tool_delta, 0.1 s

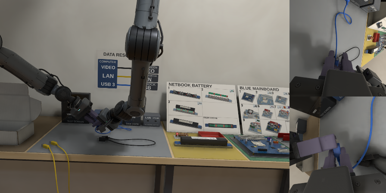R -210 342 946, -66 53 53, 70 69 18, 15. L -217 328 976, 70 67 26, 71 -69 -12, 19. Base. Camera 411, 1 19 98, 100 -5 0

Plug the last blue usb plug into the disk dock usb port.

R500500500500500500485 L498499483500503500514
